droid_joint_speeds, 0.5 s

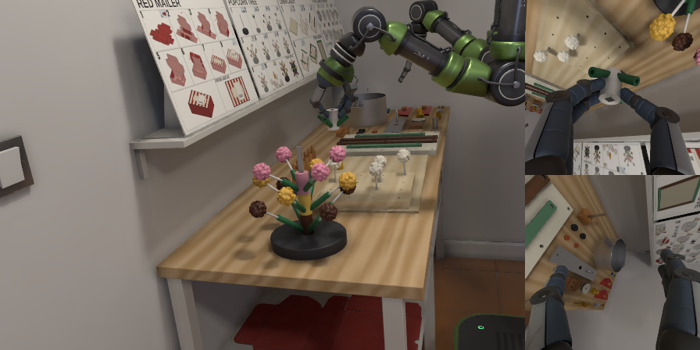R joints 37 -3 129 0 -107 0, 458 -506 308, 68 -52 -52, 41 -31 86, 126, tips 0 -75 146, 12 74 147, -12 74 147. L joints 19 -1 126 7 -81 -149, 508 289 277, 24 -37 -90, 79 61 -4, 20, tips 0 18 143, 12 -18 146, -12 -21 146. Torso joints 799. Base. Camera 191 1496 507, 38 -88 -29, -92 -36 -12

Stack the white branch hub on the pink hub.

[0.00, 0.00, 0.00, 0.00, 0.00, 0.00, 0.00, 0.000, 0.000, 0.000, 0.000, 0.000, 0.000, 0.000, 0.000, 0.000, 0.42, 0.38, -0.30, 0.10, -0.12, -0.13, 0.96, 0.000, 0.000, 0.000, 0.000, 0.000, 0.000, 0.000, 0.000, 0.000, 0.000, 0.000, 0.000, 0.000]
